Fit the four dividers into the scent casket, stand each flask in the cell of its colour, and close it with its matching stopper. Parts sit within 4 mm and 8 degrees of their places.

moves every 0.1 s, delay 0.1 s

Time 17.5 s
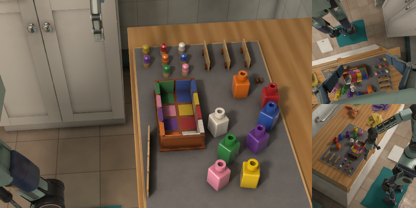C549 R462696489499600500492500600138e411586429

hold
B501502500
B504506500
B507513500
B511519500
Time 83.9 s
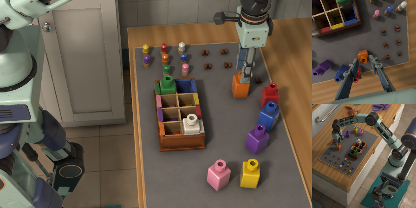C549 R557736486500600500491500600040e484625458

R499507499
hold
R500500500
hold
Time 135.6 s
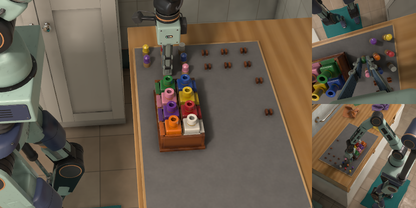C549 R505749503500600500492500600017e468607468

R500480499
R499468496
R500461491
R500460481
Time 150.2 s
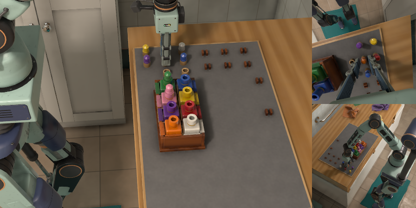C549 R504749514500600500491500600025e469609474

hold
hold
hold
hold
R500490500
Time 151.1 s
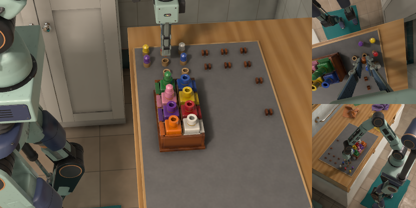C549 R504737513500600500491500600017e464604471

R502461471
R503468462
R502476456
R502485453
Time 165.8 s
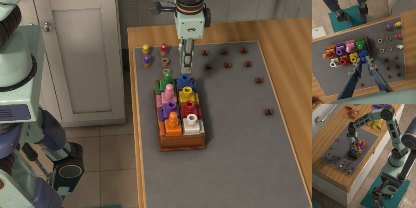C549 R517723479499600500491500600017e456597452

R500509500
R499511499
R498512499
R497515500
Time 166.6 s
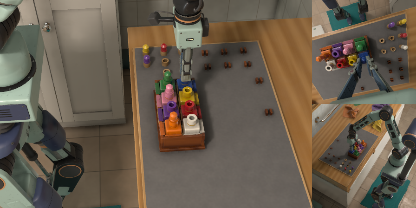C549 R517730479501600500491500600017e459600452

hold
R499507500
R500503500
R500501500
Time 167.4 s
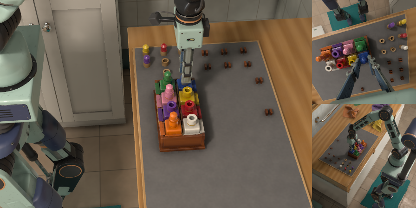C549 R517731479499600500491500600029e459600452

R500498500
R500490500
R499479501
R497469504
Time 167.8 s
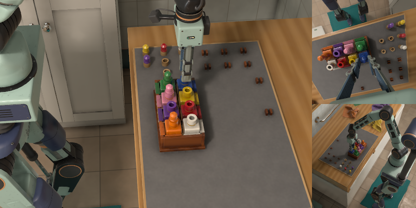C549 R517729479499600500491500600029e458599452

R493466508500500500504
R488475515
R482491522
R478508529
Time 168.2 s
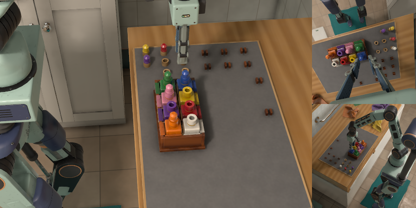C549 R514716483500600500491500600033e449593454

R475521533
R474530534e512506512
R475533533
R476532531
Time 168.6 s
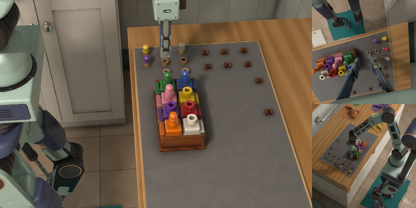C549 R503724497500600499491501600033e451594460

R477531529
R480527524
R485520519501500500500
R490513513
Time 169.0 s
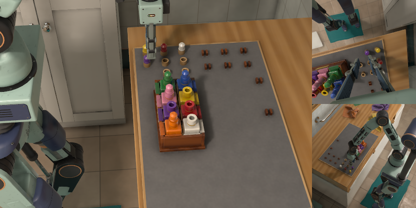C549 R493738510500600499491501600033e457598469

R494509508
R498504503
R499501501
hold
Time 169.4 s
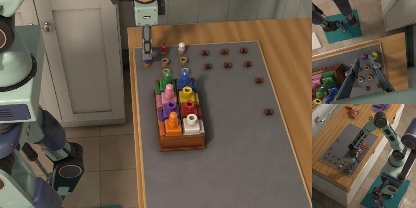C549 R490741513500600500491500600033e459600473

hold
hold
R500506500
R500512499
R500514500
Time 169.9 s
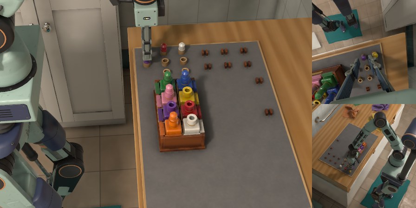C549 R490743513500600500491500600033e459600473

R500513500
R500510500
R500506500
hold
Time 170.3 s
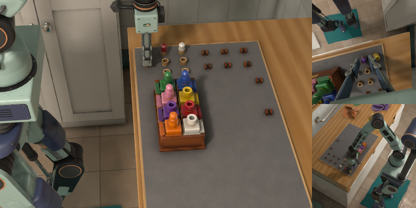C549 R490748513499600500491500600033e462603475

hold
R500500500500500500477
hold
hold
hold
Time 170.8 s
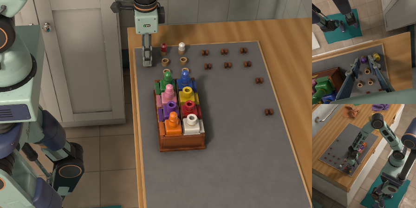C549 R490748513500600500491500600031e463604476

hold
hold
hold
hold
R500490500
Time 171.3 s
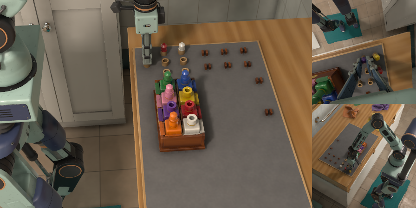C549 R490748513500600500491500600017e463604476

R500478499
R501465494
R503458487
R507459477
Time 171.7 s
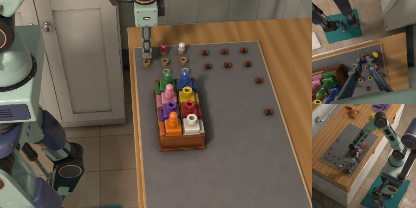C549 R490739512500600500491500600017e457599472

R510462468
R512469461
R512476457
R513482454
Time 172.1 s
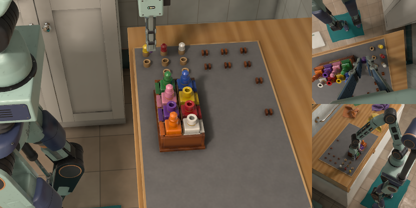C549 R494723499500600501491499600017e445591461

R514485452
R515486451499500500500
R515488452e493498485
R514491453e497500485
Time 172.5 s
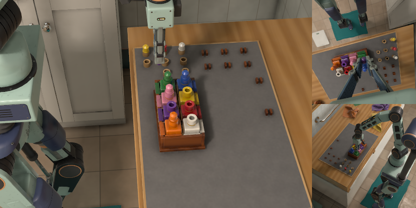C549 R500716479499600501491499600017e438588455

R513495454e501501486
R512502463
R509508472
R505510484
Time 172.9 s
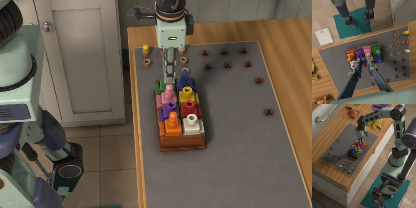C549 R506713459499600501491499600017e438589448

R501510494
R500506499
hold
hold
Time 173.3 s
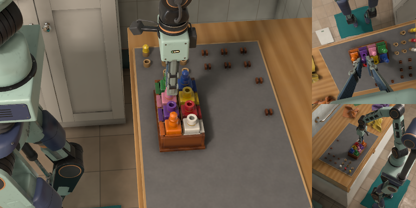C549 R507717455499600500491500600017e441590446

hold
hold
R500507501
R500514501
R501518500
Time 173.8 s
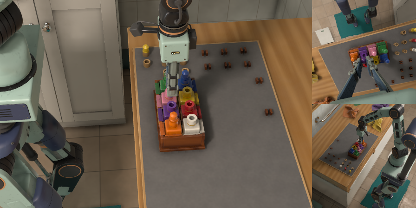C549 R507719455499600500491500600017e442590446

R500518500
R500514500
R500509501
R500509500
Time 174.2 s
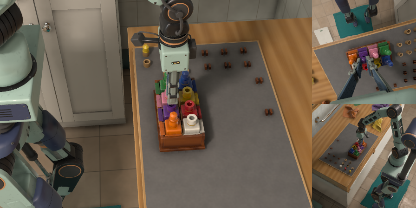C549 R507726455499600500491500600017e447593445

R500511500
R498513500
R497515500
R497515501
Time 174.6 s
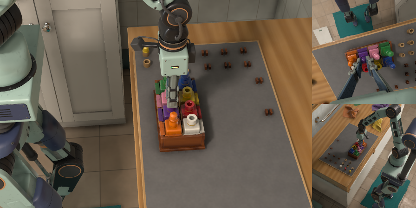C549 R507729455500600500491500600017e449594444

R497514500
R497514500
R497513501
hold
hold
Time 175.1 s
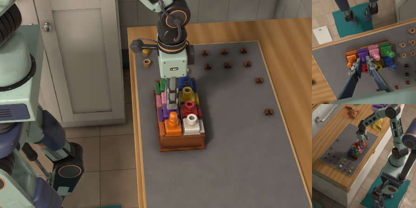C549 R507731455501600500491500600017e450595444

R499507500
R500503500
R500501500
R500500500500500501512
hold
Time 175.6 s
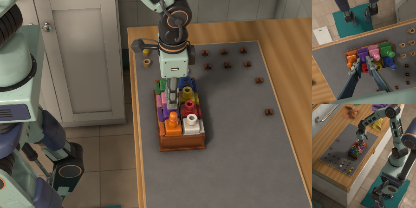C549 R507731455500600500491500600017e450595444

hold
hold
R501498500
R500490500
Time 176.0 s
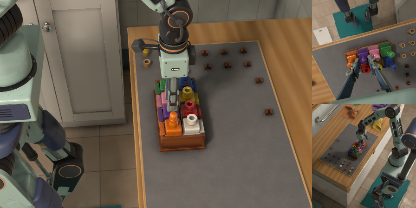C549 R507731455499600500491500600029e450595444

R500479501
R499467507
R499463514500500500504
R498471524
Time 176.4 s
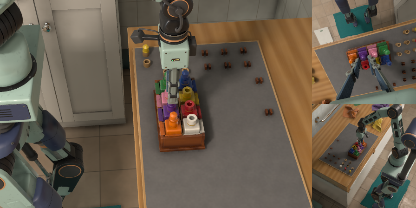C549 R507724456500600500491500600029e444591446

R498484533
R497499542
R497511548
R497519549e521509509
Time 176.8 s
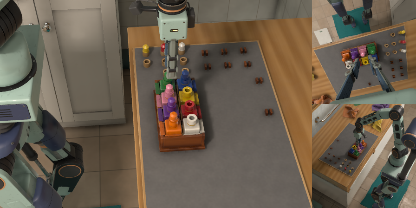C549 R506714470500600500491500600033e440589452

R497523548
R497524547
R497524548
R497525548
